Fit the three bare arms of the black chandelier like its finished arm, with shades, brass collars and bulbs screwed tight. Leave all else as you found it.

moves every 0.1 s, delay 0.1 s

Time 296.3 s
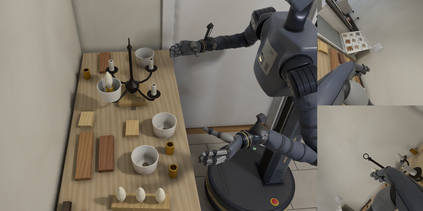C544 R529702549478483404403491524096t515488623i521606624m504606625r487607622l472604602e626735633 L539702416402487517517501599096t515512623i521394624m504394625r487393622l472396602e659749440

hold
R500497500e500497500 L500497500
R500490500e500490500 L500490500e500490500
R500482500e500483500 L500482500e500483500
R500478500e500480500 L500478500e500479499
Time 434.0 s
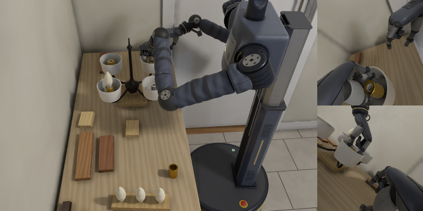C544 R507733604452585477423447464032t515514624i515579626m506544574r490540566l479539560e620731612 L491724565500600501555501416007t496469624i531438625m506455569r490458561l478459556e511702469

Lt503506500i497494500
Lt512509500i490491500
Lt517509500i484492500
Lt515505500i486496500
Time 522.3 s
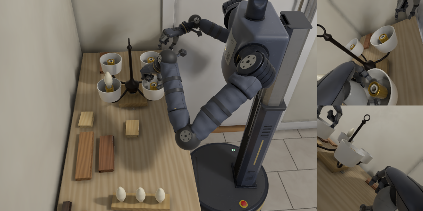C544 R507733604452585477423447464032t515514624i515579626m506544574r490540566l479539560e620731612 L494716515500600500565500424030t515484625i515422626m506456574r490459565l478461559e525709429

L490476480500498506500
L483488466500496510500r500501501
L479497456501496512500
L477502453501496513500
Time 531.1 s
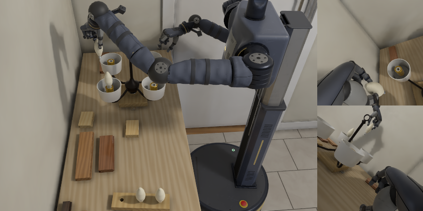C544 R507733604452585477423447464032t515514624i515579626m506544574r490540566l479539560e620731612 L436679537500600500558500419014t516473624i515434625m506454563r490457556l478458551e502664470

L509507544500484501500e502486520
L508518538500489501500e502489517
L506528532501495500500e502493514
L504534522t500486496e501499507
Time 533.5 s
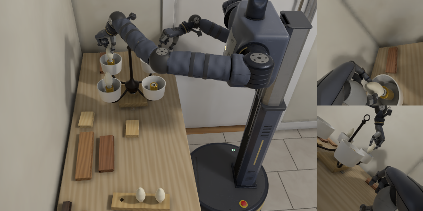C544 R507733604452585477423447464032t515514624i515579626m506544574r490540566l479539560e620730612 L441706561500600500572500431013t515472624i515433625m506454563r490457556l478458551e503664478

hold
L500500500500500500500
hold
hold
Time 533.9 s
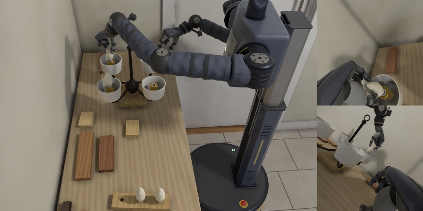C544 R507733604452585477423447464032t515514624i515579626m506544574r490540566l479539560e620730612 L441706561500600500572500431013t515472624i515433625m506454563r490457556l478458551e503664478

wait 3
Lt501485496i502515496
Lt501497499i501503499m500500502r500500501l500500501
Lt500505500i500495500r500501502l500501502
Lm500500503r500501503
Ll501501502
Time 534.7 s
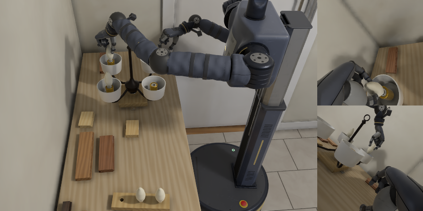C544 R507733604452585477423447464032t515514624i515579626m506544574r490540566l479539560e620730612 L441706561500600500572500431018t515476624i515430625m506454565r490458558l478459552e503664478

Lm500500502r500500502
Lm500500502l501500502
Lt500498500i500503500r500500501
Lt501491499i501509499r500500501
Lt501483497i502516497m500500501
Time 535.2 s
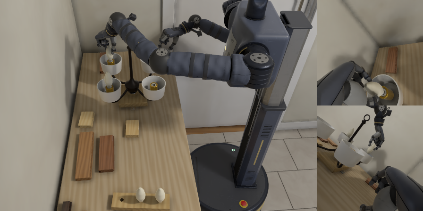C544 R507733604452585477423447464032t515514624i515579626m506544574r490540566l479539560e620730612 L441706561500600500572500431017t515475624i515431625m506455567r490458560l478459555e503664478

Lt501482496i502518496
Lt497483496i502517496m500500501r500500501
Li503517495m500500501l500500501
Lt497483495i505517494
Lt498482495i505518494
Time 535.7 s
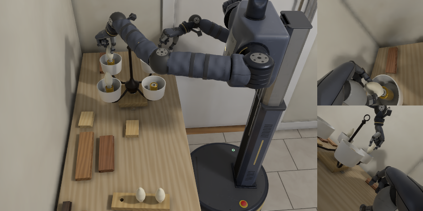C544 R507733604452585477423447464032t515514624i515579626m506544574r490540566l479539560e620730612 L441706561500600500572500431013t512472624i516434625m506455568r490458561l478459555e503664478

Lt499481496i504518495
L500500499t500480496i502518495
Lt501479497i500518495
Lt503480497i498518495m500500501
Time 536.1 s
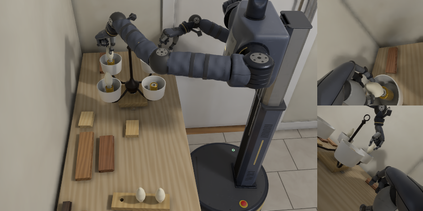C544 R507733604452585477423447464032t515514624i515579626m506544574r490540566l479539560e620730612 L441706561500600500572500431008t504469624i525437625m506455569r490458561l478459556e503664477

Lt505481497i497518494
Lt497499500i504501500
Lt496502500i505498499
Lt498504500i503496500
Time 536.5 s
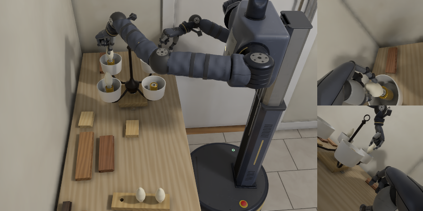C544 R507733604452585477423447464032t515514624i515579626m506544574r490540566l479539560e620730612 L441706561500600500572500431004t499466624i531440625m506455570r490458561l478459556e503664477

Lt503506500i497494500
Lt510508500i490492500
Lt515508500i485493500
Lt513504500i487497500
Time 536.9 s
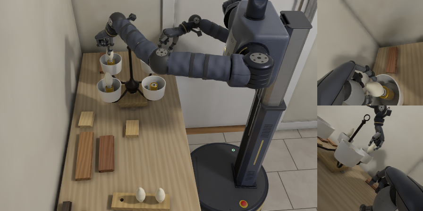C544 R507733604452585477423447464032t515514624i515579626m506544574r490540566l479539560e620730612 L441706561500600500572500431015t504473624i525432625m506455570r490458561l478459556e503664477

Lt508497499i493504499
Lt504487497i498513497
Lt502482496i501518496
Lt498483496i502517496
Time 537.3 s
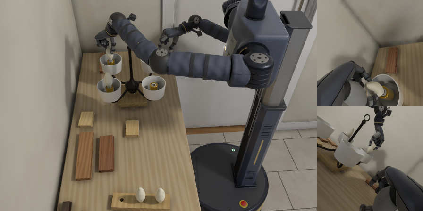C544 R507733604452585477423447464032t515514624i515579626m506544574r490540566l479539560e620730612 L441706561500600500572500431014t514473624i515433625m506455570r490458561l478459556e503664477

Li503517496
Lt498483496i504517495
Lt499482495i505518494
Lt499481495i505518494
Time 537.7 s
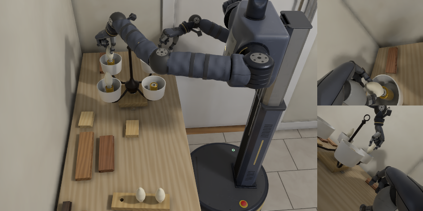C544 R507733604452585477423447464032t515514624i515579626m506544574r490540566l479539560e620730612 L441706561500600500572500431012t510472624i517434625m506455570r490458561l478459556e503664477

Lt500480496
Lt502480497i502518495
Lt504480497i500518495
Lt505481497i498518495
